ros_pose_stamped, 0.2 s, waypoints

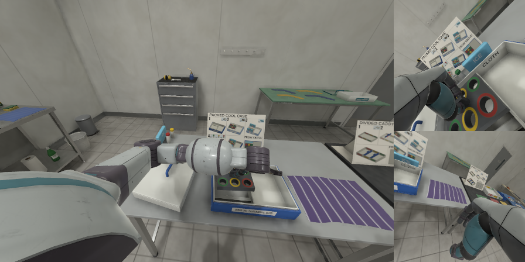R 460 -424 232, 1 0 -100, 100 0 1, 60, tips 22 18 153, 30 98 155, 6 98 155. L 622 180 145, -8 19 -98, -86 -51 -3, 6, tips 21 -43 152, 29 -69 154, 7 -69 154. Base. Head 39 34. Camera 151 56 699, 65 52 -56, 63 -78 0
right_pose: {position: {x: 0.4605, y: -0.4237, z: 0.2322}, orientation: {x: 0.707, y: 0.707, z: 0.003, w: 0.001}}
right_gripper: {position: 0.0602}
right_thumb: {thumb_x: 0.0217, thumb_y: 0.0177, thumb_z: 0.1535}
right_index: {index_x: 0.0297, index_y: 0.0984, index_z: 0.1549}
right_middle: {middle_x: 0.0059, middle_y: 0.0982, middle_z: 0.1545}
left_pose: {position: {x: 0.6219, y: 0.1802, z: 0.1454}, orientation: {x: -0.865, y: 0.491, z: 0.083, w: 0.063}}
left_gripper: {position: 0.0057}
left_thumb: {thumb_x: 0.0211, thumb_y: -0.0431, thumb_z: 0.1525}
left_index: {index_x: 0.0287, index_y: -0.0694, index_z: 0.1542}
left_middle: {middle_x: 0.0065, middle_y: -0.0690, middle_z: 0.1539}
base: {forward: 0.0000, left: 0.0000, turn_left: 0.000}
head: {pan: 0.678, tilt: 0.589}

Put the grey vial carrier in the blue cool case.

right_pose: {position: {x: 0.4602, y: -0.4237, z: 0.2313}, orientation: {x: 0.708, y: 0.707, z: 0.000, w: 0.000}}
right_gripper: {position: 0.0596}
right_thumb: {thumb_x: 0.0217, thumb_y: 0.0179, thumb_z: 0.1534}
right_index: {index_x: 0.0297, index_y: 0.0987, index_z: 0.1549}
right_middle: {middle_x: 0.0059, middle_y: 0.0985, middle_z: 0.1545}
left_pose: {position: {x: 0.6213, y: 0.1829, z: 0.1280}, orientation: {x: -0.860, y: 0.494, z: 0.107, w: 0.073}}
left_gripper: {position: 0.0000}
left_thumb: {thumb_x: 0.0249, thumb_y: -0.0731, thumb_z: 0.1406}
left_index: {index_x: 0.0291, index_y: -0.0498, index_z: 0.1453}
left_middle: {middle_x: 0.0068, middle_y: -0.0589, middle_z: 0.1493}
base: {forward: -0.0002, left: 0.0000, turn_left: 0.000}
